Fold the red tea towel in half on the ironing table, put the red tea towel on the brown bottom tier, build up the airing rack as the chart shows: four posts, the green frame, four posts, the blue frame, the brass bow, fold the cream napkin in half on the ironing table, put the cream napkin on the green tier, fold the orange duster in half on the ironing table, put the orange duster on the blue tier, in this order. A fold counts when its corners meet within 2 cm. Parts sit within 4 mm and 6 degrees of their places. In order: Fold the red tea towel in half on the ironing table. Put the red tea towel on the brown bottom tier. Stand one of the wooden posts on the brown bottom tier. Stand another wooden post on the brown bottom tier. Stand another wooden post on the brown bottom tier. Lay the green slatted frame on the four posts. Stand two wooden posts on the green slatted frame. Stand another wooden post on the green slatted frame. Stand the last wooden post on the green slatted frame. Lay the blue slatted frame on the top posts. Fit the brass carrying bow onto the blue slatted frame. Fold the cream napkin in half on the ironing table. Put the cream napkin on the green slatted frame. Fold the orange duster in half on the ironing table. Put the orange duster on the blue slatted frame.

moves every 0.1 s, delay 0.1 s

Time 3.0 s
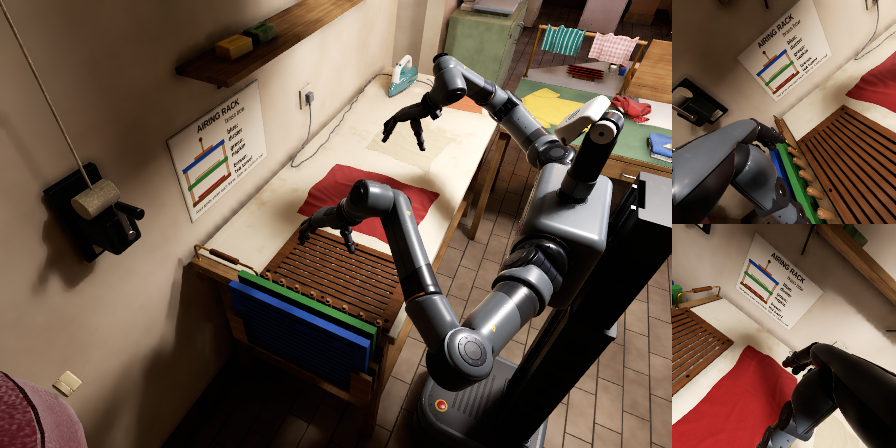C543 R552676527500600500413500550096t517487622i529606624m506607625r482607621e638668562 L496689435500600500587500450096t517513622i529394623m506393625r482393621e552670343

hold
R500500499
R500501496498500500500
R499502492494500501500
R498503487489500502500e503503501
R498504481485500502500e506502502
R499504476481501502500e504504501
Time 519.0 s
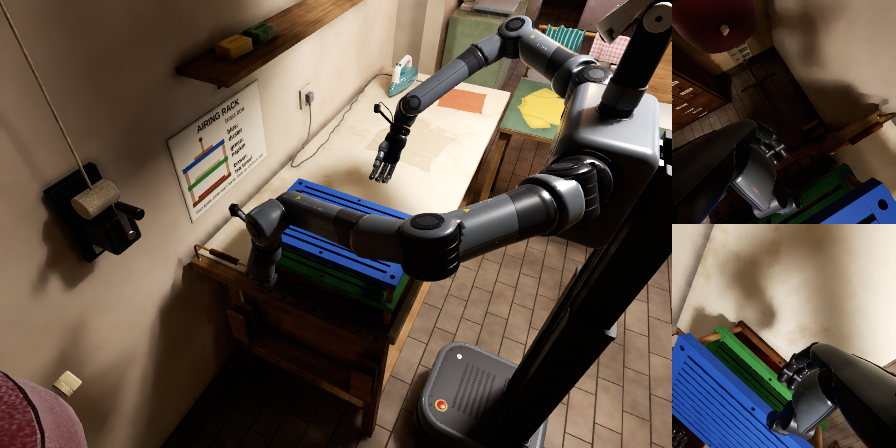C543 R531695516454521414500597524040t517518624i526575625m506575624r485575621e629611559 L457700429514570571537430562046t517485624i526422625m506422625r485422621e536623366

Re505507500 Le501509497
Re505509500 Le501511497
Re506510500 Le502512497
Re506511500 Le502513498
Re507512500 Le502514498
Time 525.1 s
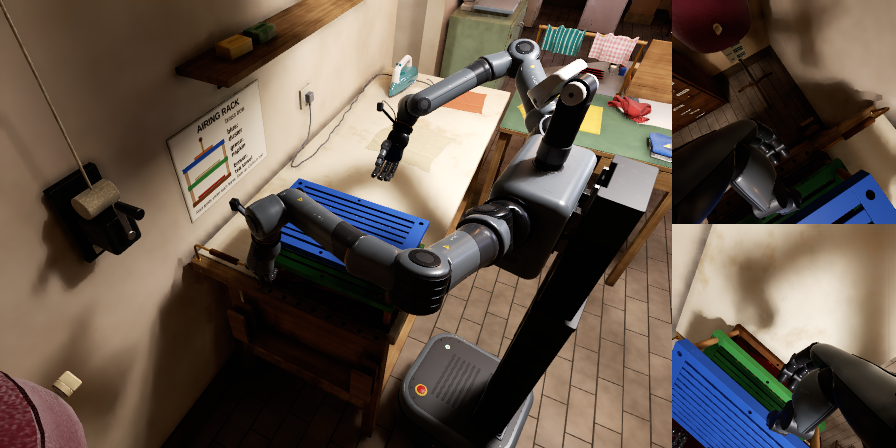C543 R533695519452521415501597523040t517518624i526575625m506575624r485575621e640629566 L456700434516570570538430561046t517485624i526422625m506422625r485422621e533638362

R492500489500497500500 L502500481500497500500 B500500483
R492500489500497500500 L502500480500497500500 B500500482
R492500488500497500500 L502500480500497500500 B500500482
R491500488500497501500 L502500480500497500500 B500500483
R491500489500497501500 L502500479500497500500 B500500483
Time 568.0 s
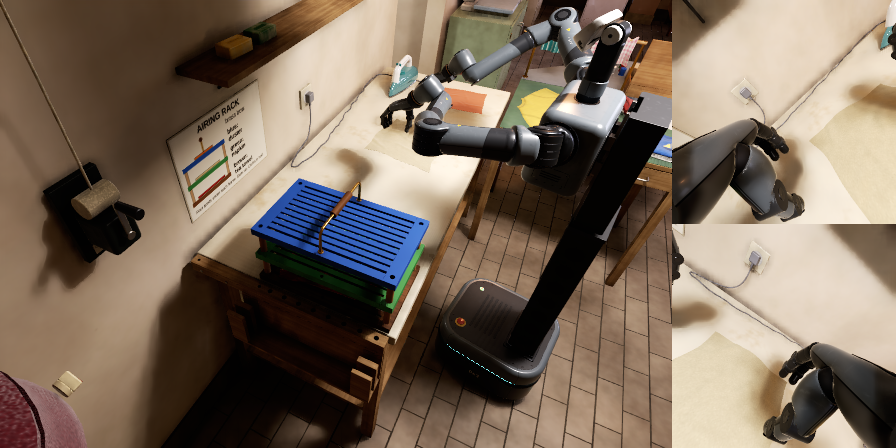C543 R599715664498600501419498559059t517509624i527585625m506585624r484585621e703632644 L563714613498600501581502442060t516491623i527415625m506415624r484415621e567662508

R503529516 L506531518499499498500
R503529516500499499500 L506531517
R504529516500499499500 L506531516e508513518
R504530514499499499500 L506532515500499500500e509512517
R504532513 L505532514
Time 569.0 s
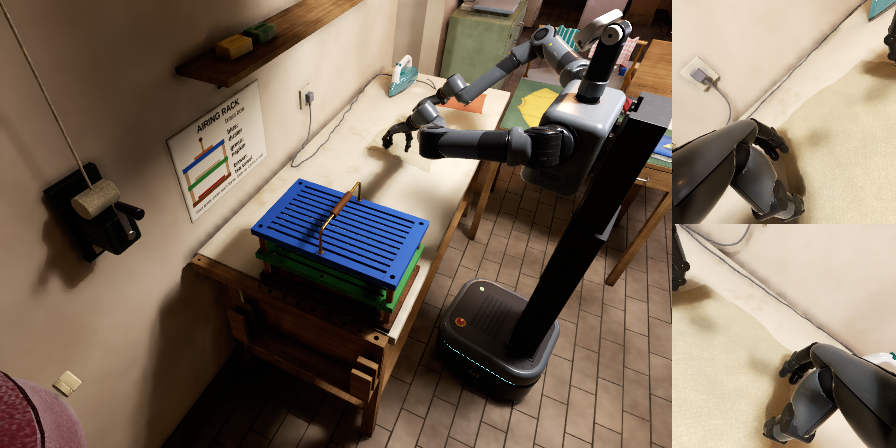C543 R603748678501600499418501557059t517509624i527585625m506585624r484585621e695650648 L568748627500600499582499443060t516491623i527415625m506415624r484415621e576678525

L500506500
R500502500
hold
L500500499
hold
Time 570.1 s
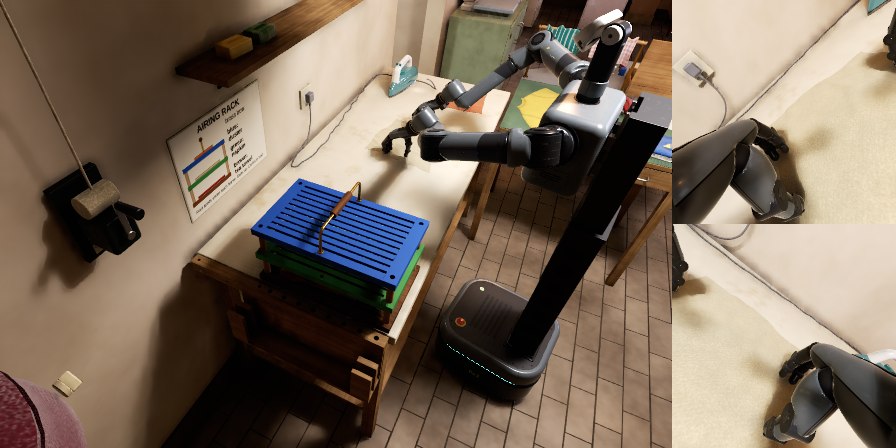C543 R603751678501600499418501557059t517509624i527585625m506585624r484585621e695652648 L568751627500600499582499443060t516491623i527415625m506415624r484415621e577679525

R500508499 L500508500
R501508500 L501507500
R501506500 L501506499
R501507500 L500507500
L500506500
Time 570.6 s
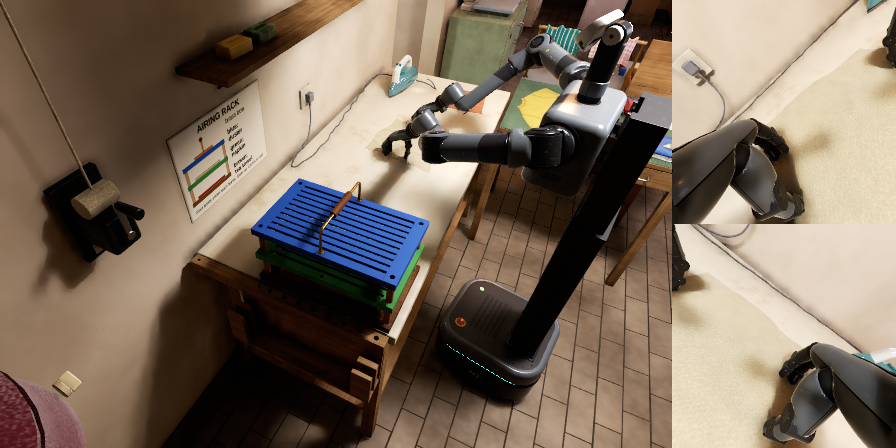C543 R603754678500600500418500557059t517509624i527585625m506585624r484585621e695655648 L568754627499600500582501443060t516492623i527415625m506415624r484415621e578681526

Lm500500501
Rm500500501
Ri500501500
Rt500499499
R501506500 Lt501500500
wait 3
Rt500501501
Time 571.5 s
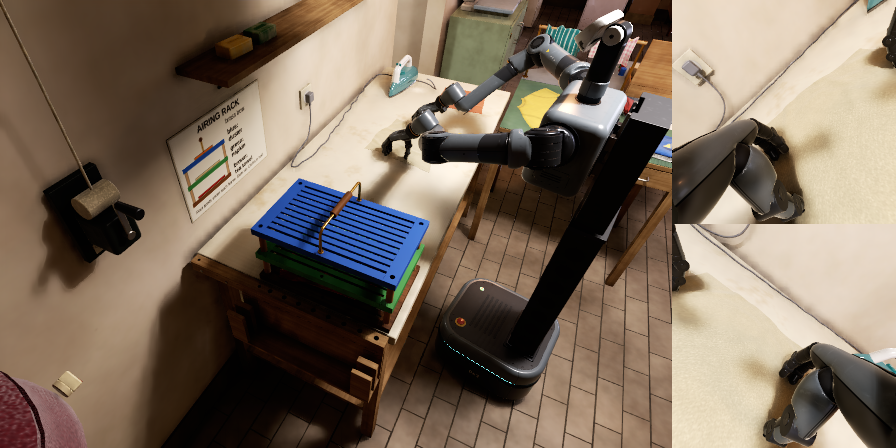C543 R603754678500600500418500557060t517508623i527585625m506585624r484585621e695655648 L568754627499600500582501443060t517491623i527415625m506415624r484415621e578681526

R501506500499500500500i500501500
R501506500500500500500
R501506500500500500500 L500506500500500499500m500500501
hold
Lt501501501
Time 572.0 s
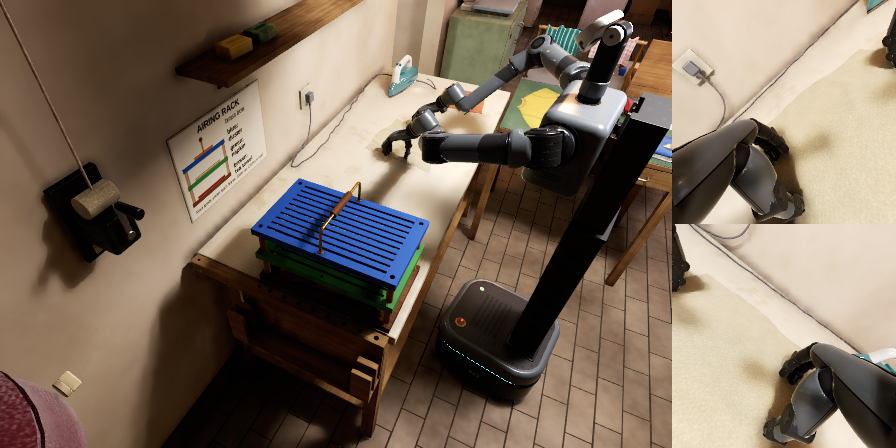C543 R603754677499600501418499557060t516509624i527585625m506585625r484585621e696655648 L568754627499600501582501443060t517491623i527415625m506415624r484415621e577681525

hold
Lm500500501
L500506500
Rt501500500 L500506500500500500500i500501500m500501501r500502500
Lt500497500i500503500m500502500r501506500
Lt500493499i500505500m500502499
hold
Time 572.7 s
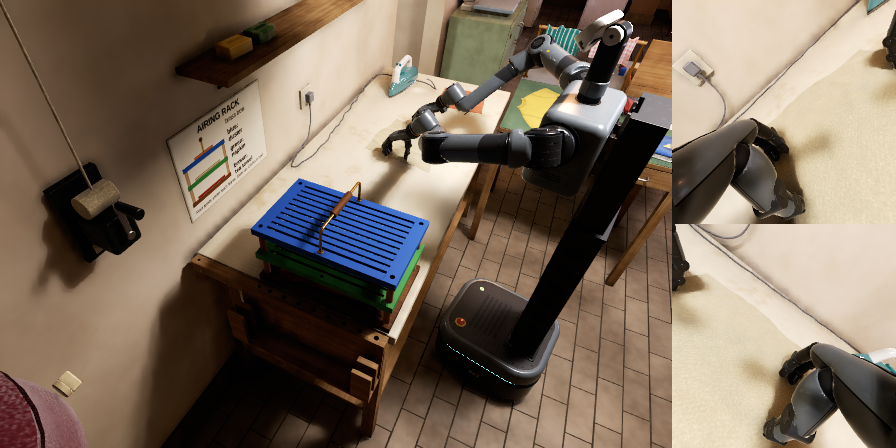C543 R603754677499600501418499557060t517508624i527585625m506585625r484585621e696655648 L568753627499600501582501443059t517491624i527417625m506416625r484418621e577681525

Rt500505500i500495500m500495500r500495500 Lt501486499i499507500m500505500r500503500
L499505500t502475496i499513498m500509499r500504500
Rr500495500 L499505500499500500500t503470495i499516498m500511499r500504500
R500506501499500499500i500495500m500495500r500495500 Lt502474494i499515497m500512498r501507500
Ri500495500m500495500r500495500 L499505500t502483495i499513498m500512499r501509500
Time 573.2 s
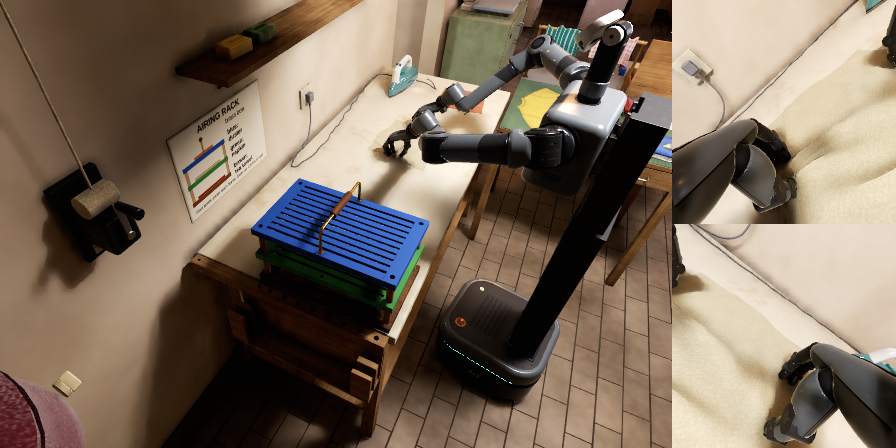C543 R603754677499600501418499557056t516509624i527581625m506583625r484580621e696655648 L568754627499600500582501443021t518466620i525432623m506425623r485424621e577681525

Rt500505500i500495500m500495500r500495500 L500505500500500499500t501490497i499511498m500511499r501510500
Ri500495500m500495500r500495500 Lt500493498i499509498m500509499r501508500
Ri500495500m500495500r500495500 L501505499t500494498i499508498m500508499r501507500
Rt501505500i500495500m500495500r500495500 L500505500499500499500t500493498i499509498m500506500r501506500
Rt501506500i500495500m500495500r500495500 L500506500t501492498i499510498m500505500r500505500
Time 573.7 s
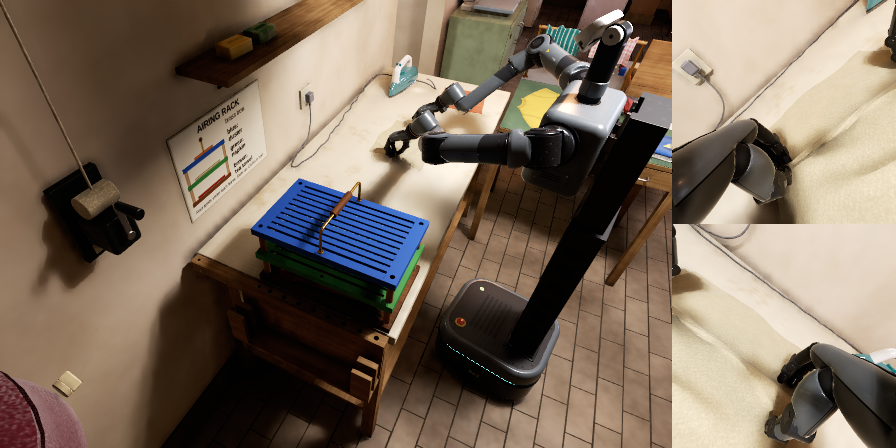C543 R602754677499600500418499557048t516511624i526573625m506578625r485572621e695655648 L568754627499600501582501443000t518454617i525441622m506440622r486437621e578681525

Ri499494500m500495500r500495500 Lt501491497i499511497m500504500r500504500
Rt501506500m500495500r500495500 Lt501489496i499512497m500505499r500504500
R501506501499500499500t500506500i499494500m500495500r500495500 Lt501488495i499513496m500505499r500504500
Rt500506500i499493500m500495500r500495500 Lm500505499
Rt500506500i499492499m500495500r500495500 Lt502486494i499514495m500505499r500503500
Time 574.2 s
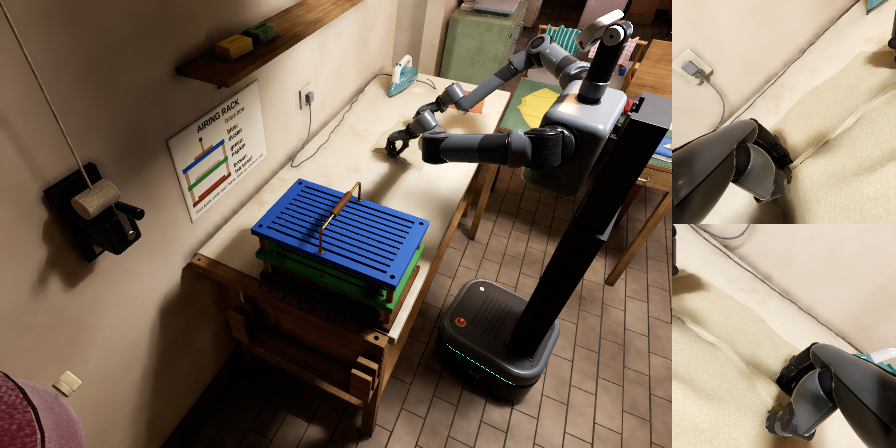C543 R602754678499600500418499557035t517518624i526569626m506570625r486564621e695655648 L568754628500600501582501443000t518455619i524442623m506444623r487444621e578681525

Rt500506500i500496499m500495500r500495500 L501507499
R502507500500500498500t500506500m500495500r500495500 L501506499498500498500t502485494i499514495m500505498r500502500
R502507501t500506500m500495500r500495500 Li499515494m500505498r500502500
Rt500506500m500495500r500495500 Lt502485493
R501506502499500499500t500507500m500495500r500495500 Lt502484493i499516494m500506498r500502500
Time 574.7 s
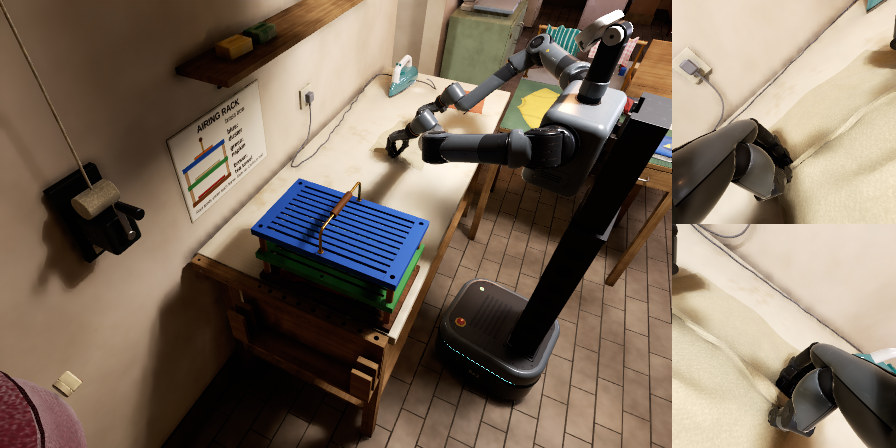C543 R603754677500600500418500557025t517523624i525566625m506562625r487557621e694654648 L568754627501600500582499443000t518455620i525442624m506445623r487447621e578681526

Rt500508500m500495500r500495500
Rt500509499m500495500r500495500
Rt500504499m500495500r500495500 Li499517493m500506497r500501500
R500506502m500494500r500495500 L500506500t502483492
Rm500494500 Lm500507497
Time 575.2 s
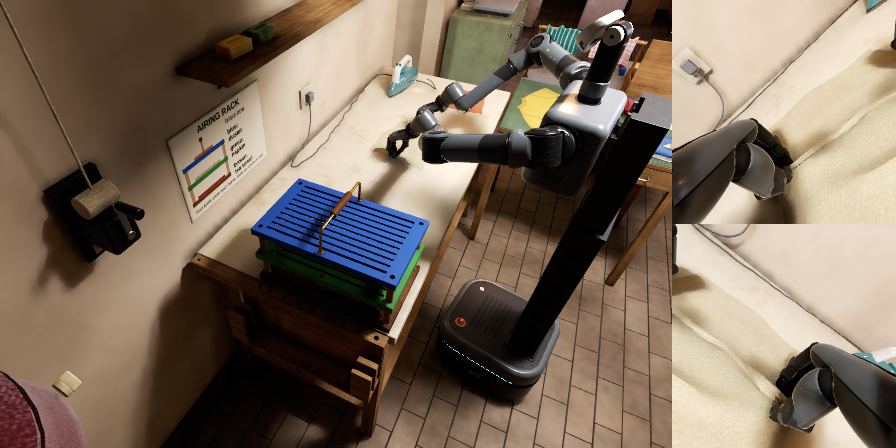C543 R603754677501600499418501557016t516527624i525565624m506556625r487550621e694654648 L568754627501600500582499443000t518455620i524442624m506446624r487449621e578681526

Rm500494500
Rt501507499i500498500m500499499r499506500
Rt502518495i499491498m500497498
R502506501t503528490i499486495m500494496r500505500
Rt503525490i499485495m500493497r500501500
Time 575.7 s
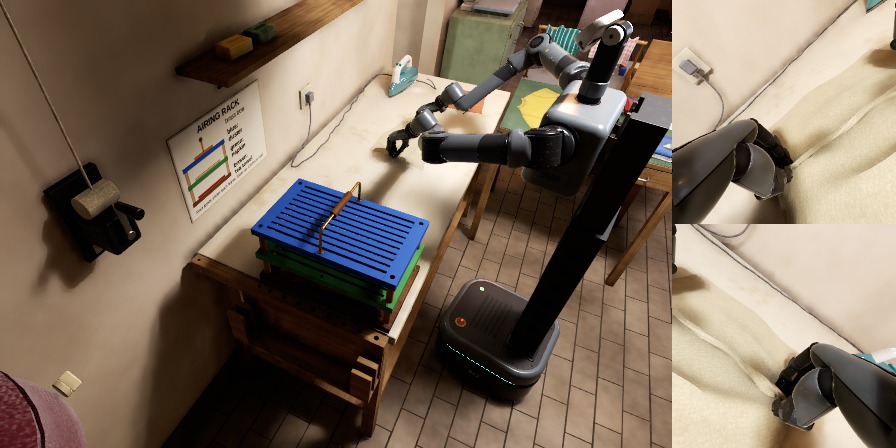C543 R602754677500600499418501557000t518540621i525558623m506551623r487553621e694654648 L568754627501600500582499443000t518455620i524442624m506446624r487449621e577681526

Rm500493497r500499500
hold
Rt502519492i499490497m500492497r500498500
R501503501i499490496m500491497 L500504499
R501499501t502520492i499489496 L500500499
R501493501500501500500t502520491m500490496r500498500 L500495500500500500500i499518493r500501500
R501487501501501501500t502521491i499488496 L500488500500500501500
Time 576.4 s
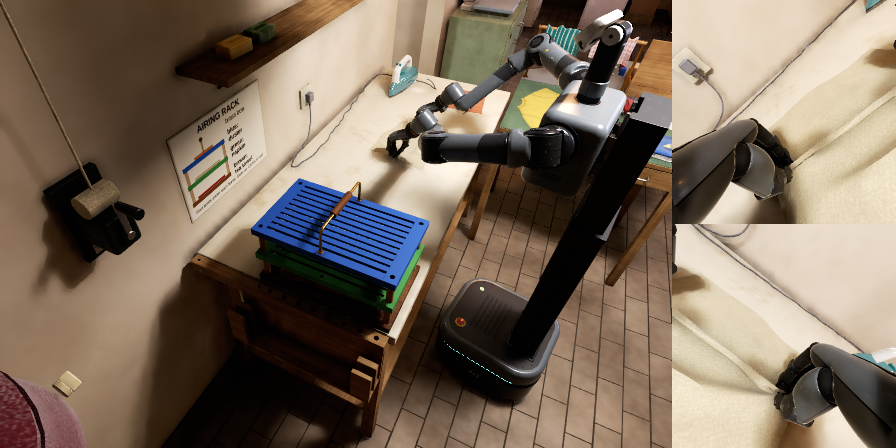C543 R603754678501600499418501557000t518542621i524556623m506552625r487551621e695653648 L568753627501600499582499443000t518455620i524442624m506446624r487449621e577680525

R501482500i499488495m500489495r500498500 L500483499500500501500
R500481500 L500482499
R499482500t502522490i499487495m500489495r500499500 L498483500
R498483501r500499500 L497484500
R498484502 L497483501
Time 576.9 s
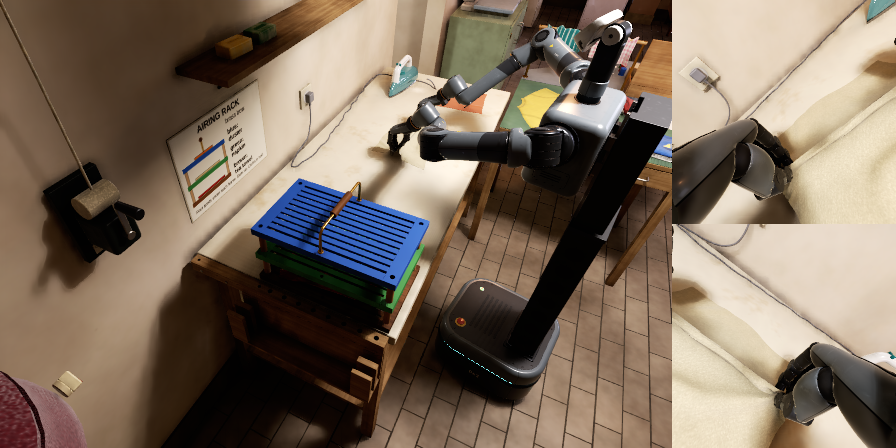C543 R603745678500600500418500557000t518541622i524556623m506551625r487549621e697649648 L568745627500600500582500443000t518455620i524443625m506446624r487450621e575677524

R499484502m500488494 L498483501e497489500
R499483502r500499500e499485497 L498483501t502482491
R498483502e498486497 L497483501
R498483503 L497483502
R498483503 L497483502
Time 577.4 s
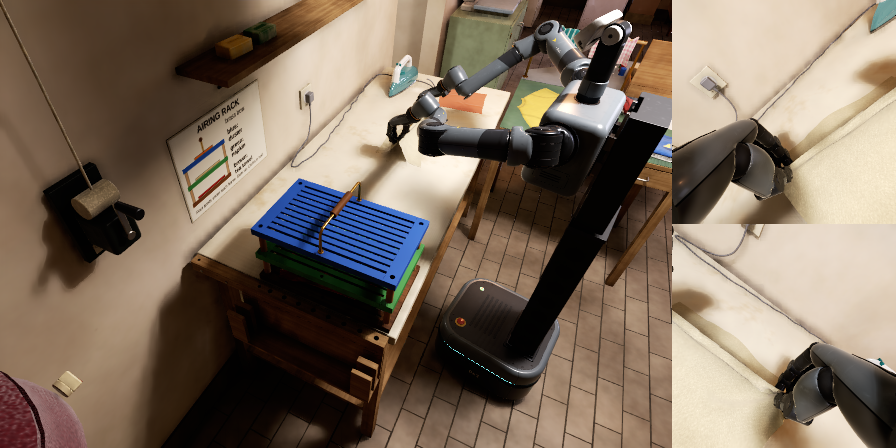C543 R601736679500600500418500557000t518541622i524556624m506551626r487548621e697642647 L566736628500600500582500443000t518455620i524443625m506446624r487450621e574672524

R497483503 L496483502
R497483503 L496483502
R496483503 L495483502
R496484503 L495484502
R495484504 L494484502
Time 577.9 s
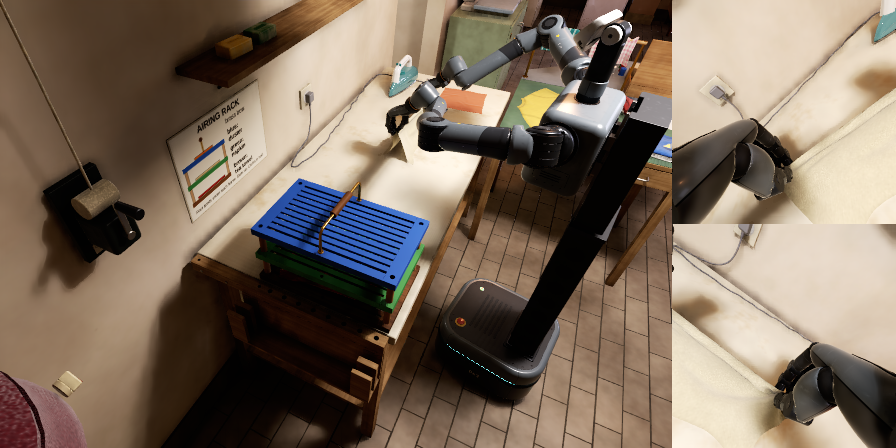C543 R599726680500600500418500557000t518541622i524556624m506551626r487547621e697636645 L564726630500600500582500443000t518455620i524443625m506446624r487450621e573668525

R495484504 L494484503
R495483504 L494484504e500489501
R495484504e495490496 L494484504
R494484505e494491497 L493484504
R493484505e494494498 L493484504
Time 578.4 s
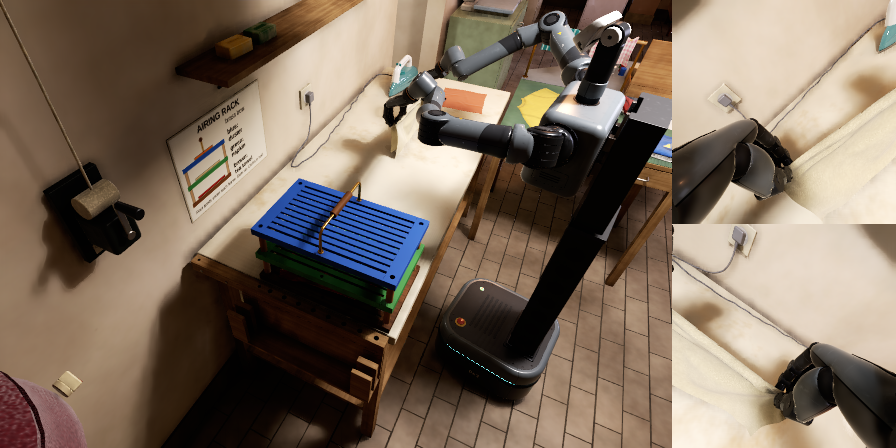C543 R597718682500600500418500557000t518541622i524556624m506551626r487547621e696633644 L562718632500600499582500443000t518455620i524443625m506446624r487450621e574663526

R493487504 L493486503
R494487504 L493488503
R496490503 L495490503
R496492503 L496492502
R498495502 L498496501
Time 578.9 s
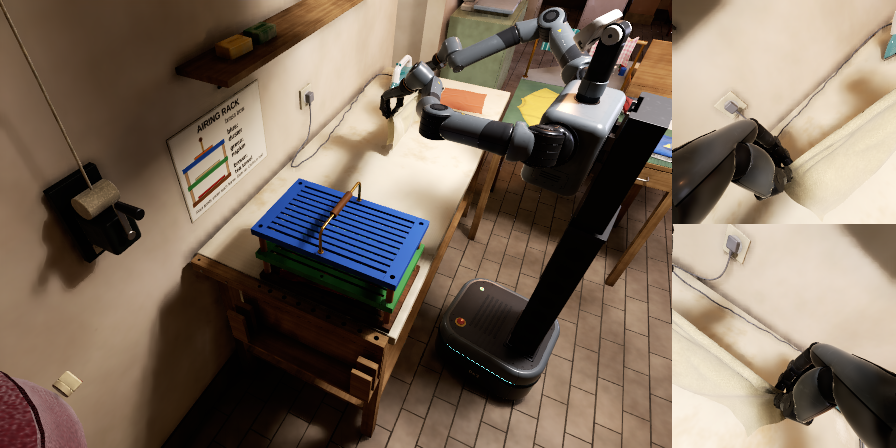C543 R593711684500600500418500557000t518541622i524556624m506551626r487547621e694631643 L558710634500600499582500443000t518455620i524443625m506446624r487450621e574660528

L499499500
R500500500 L499500500
hold
hold
hold
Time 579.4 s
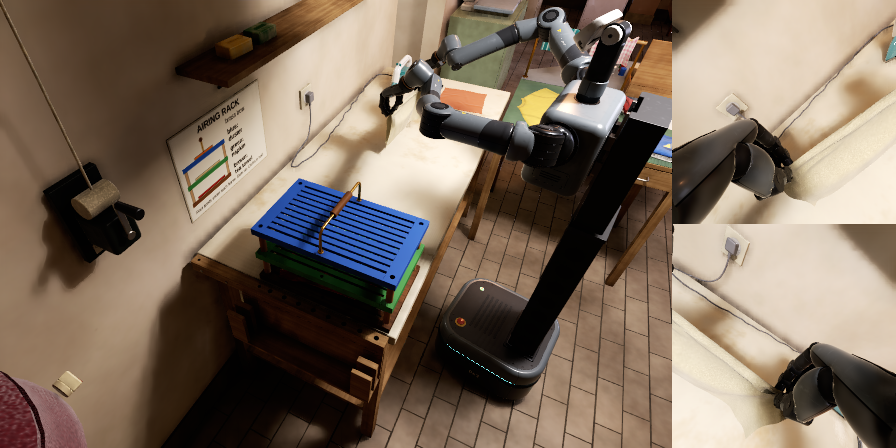C543 R593709685500600500418500557000t518541622i524556624m506551626r487547621e693630643 L558709634500600499582500443000t518455620i524443625m506446624r487450621e575659528

R501500500
hold
hold
hold
hold
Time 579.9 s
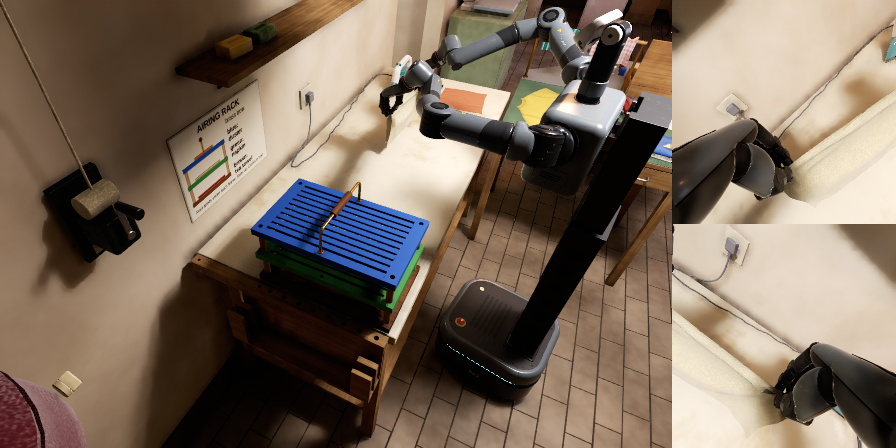C543 R593709685500600500418500557000t518541622i524556624m506551626r487547621e693630643 L558709634500600499582500443000t518455620i524443625m506446624r487450621e575659528

hold
hold
Re502504502
Re506513506
Re509520508
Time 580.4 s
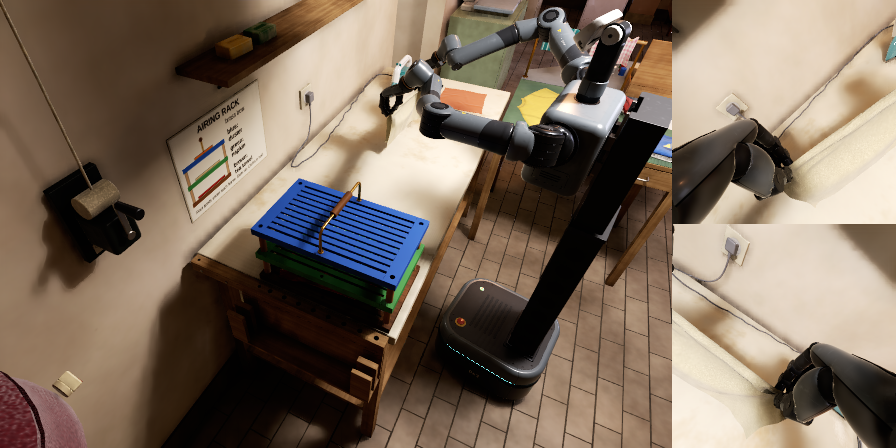C543 R593709685500600500418500557000t518541622i524556624m506551626r487547621e694633644 L558709634500600499582500443000t518455620i524443625m506446624r487450621e575659528

Re510522508
Re510522507
R500500500e508523506
Re507523505
R500500500e507522504
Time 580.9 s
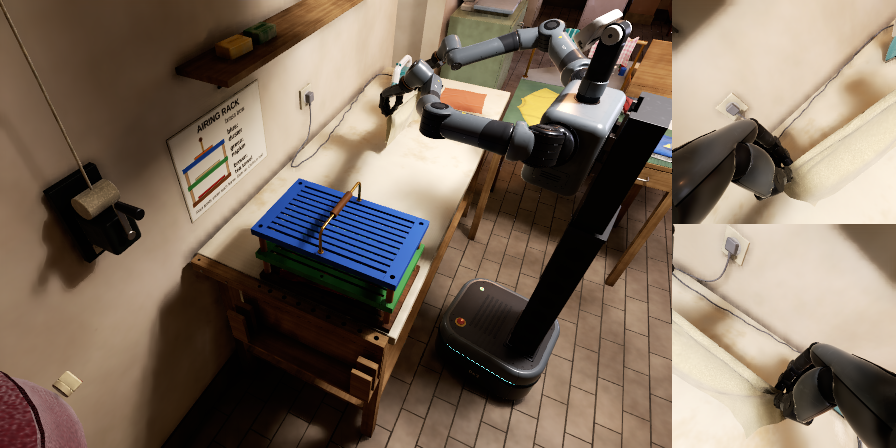C543 R593709685500600500418500558000t518541622i524556624m506551626r487547621e698642647 L558709634500600499582500443000t518455620i524443625m506446624r487450621e575659528

Re504524504
Ri499487494e503525503
Re502525502
Re502525501 Le500500501
Re501525500 Le500499501
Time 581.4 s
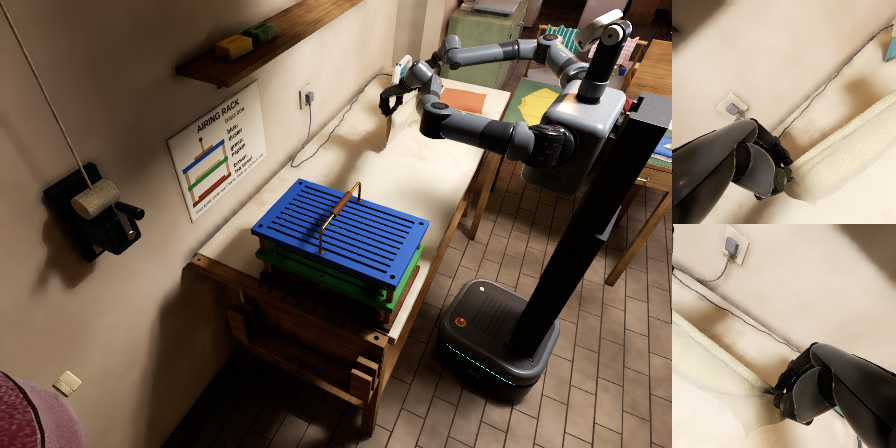C543 R593709685500600500418500557000t518541622i524556624m506551626r487547621e701658649 L558709634500600499582500443000t518455620i524443625m506446624r487450621e575659528

Re499527499
Re499525498
hold
hold
hold
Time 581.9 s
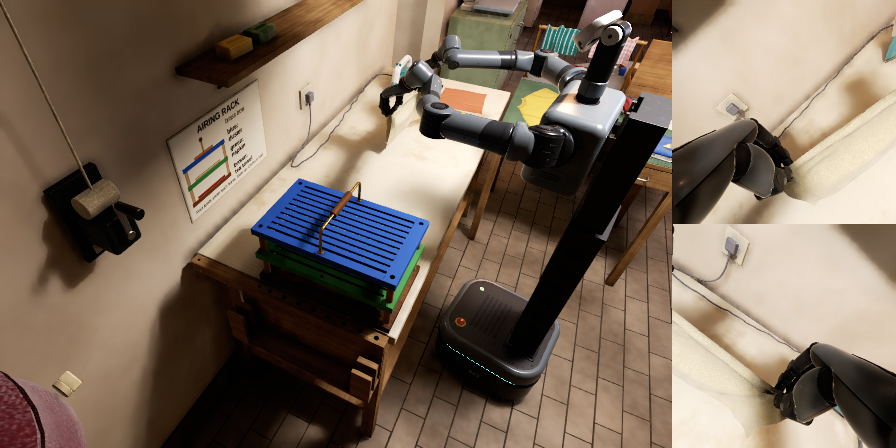C543 R593709685500600500418500558000t518541622i524556624m506551626r487547621e700667648 L558709634500600499582500443000t518455620i524443625m506446624r487450621e575659528

R501500500
hold
R500501500 L500501500
R500504500 L500504499
R501507499 L501508499
R502510498 L502511498
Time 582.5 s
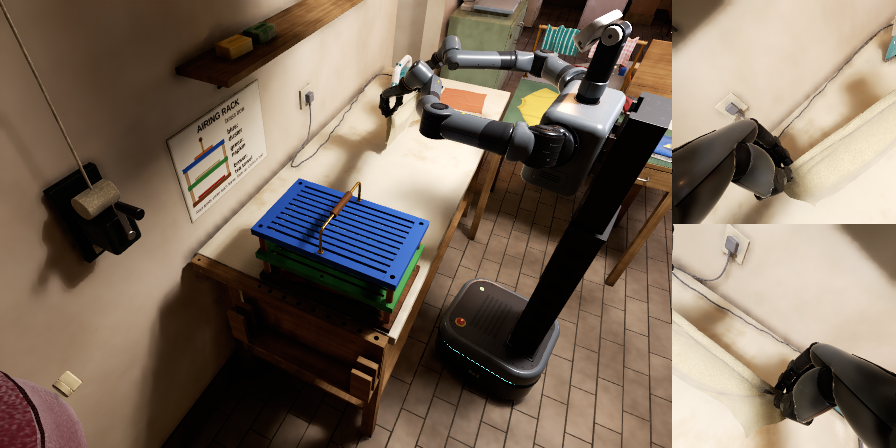C543 R593711685500600500418500558000t518541622i524556624m506551626r487547621e701668648 L558711634500600499582500443000t518455620i524443625m506446624r487450621e575660528

R503512498 L503513498
R504514498 L503513497
R505514497 L505513497
R506512496 L506512496
R507510495 L508511495501500501500
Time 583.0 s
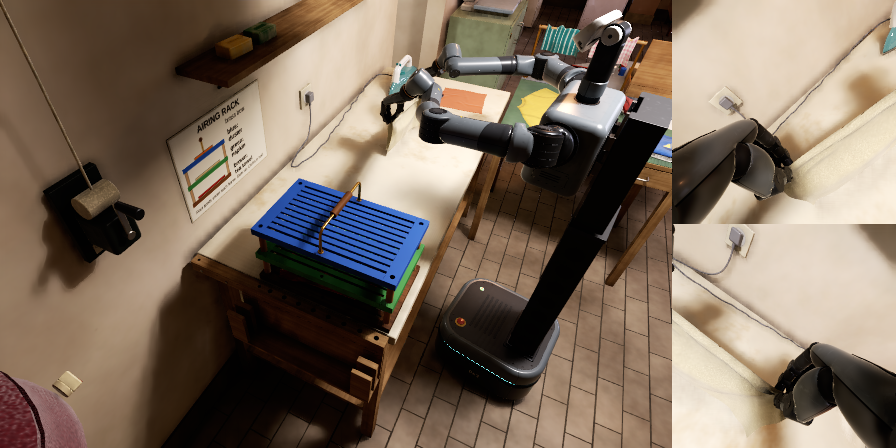C543 R595718683500600500418500557000t518541622i524556624m506551626r487547621e703670648 L560718633500600499582500443000t518455620i524443625m506446624r487450621e574663527

R509508494500500501500 L509508493
R511506492 L510507492
R511505492501500501500 L511505492500500501500
R511504493501500501500 L511504493501500501500
R512504493 L511504493
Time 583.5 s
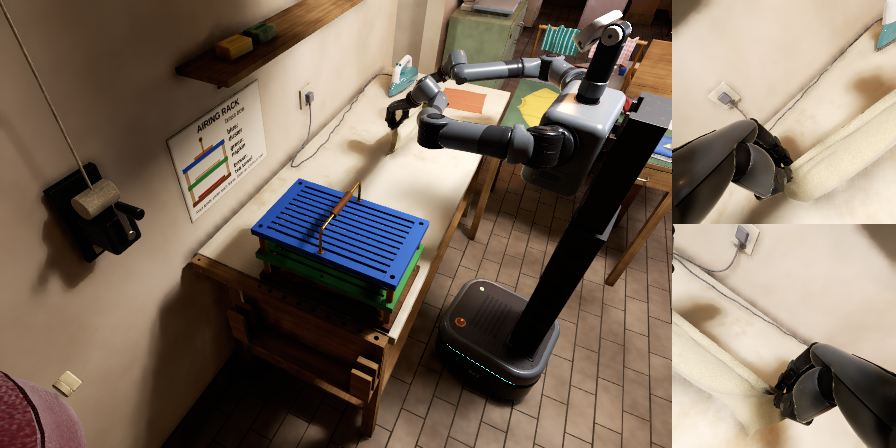C543 R600722680499600501418498557000t518541622i524556624m506551626r487547621e709671648 L565722629498600501582502443000t518455620i524443625m506446624r487450621e573666524

R512504493500500501500 L511504492
R511505492 L511505491500500501500
R511505492 L511505492
R511506493501500501500 L511506493501500501500e498499495
R511507494501500502500 L510507493501500501500e498499495
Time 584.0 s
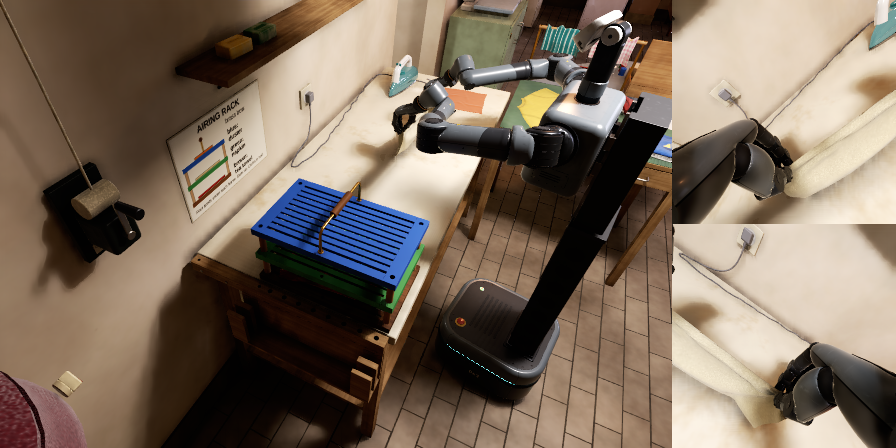C543 R606724675497600503418496557000t518541622i524556624m506551626r487547621e718671647 L572725625497600502582504443000t518455620i524443625m506446624r487450621e571667520

R511508493501500502500 L510507493501500502500e499504496
R510508493501500502500 L510508493501500502500e499506495
R509508493501500502500 L510509493501500502500
R510508494501500501500 L510509493501500502500
R510509494501500501500 L510509493501500502500
